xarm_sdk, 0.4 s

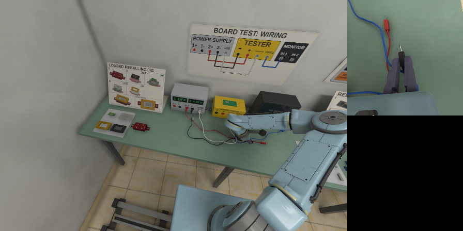R 495 -146 53, -1 -66 -75, -100 1 0, 10. Base. Camera 16 200 748, 64 13 -76, 20 -98 0
arm.set_servo_cartesian([495.0, -146.5, 52.9, 179.7, -41.5, -90.5])
arm.set_gripper_position(117)
base.move(0.0, 0.0, 0.0)

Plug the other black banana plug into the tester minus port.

arm.set_servo_cartesian([519.4, -111.3, 67.3, 180.4, -41.5, -74.1])
arm.set_gripper_position(67)
base.move(0.0, -0.2, 0.0)
